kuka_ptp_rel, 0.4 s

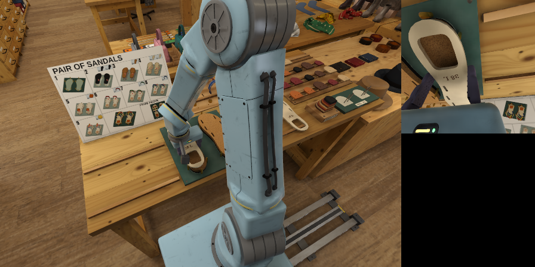R joints 11 20 21 136 -22 30 13, 395 45 56, 0 1 -100, -4 100 1, 66. Torso joints 514. Base. Camera 10 151 625, 58 -28 -77, -43 -90 0

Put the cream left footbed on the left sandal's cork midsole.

PTP_REL {A1 1.03, A2 0.01, A3 -0.19, A4 0.22, A5 0.12, A6 -0.30, A7 -1.14}
GRIP(57.1)
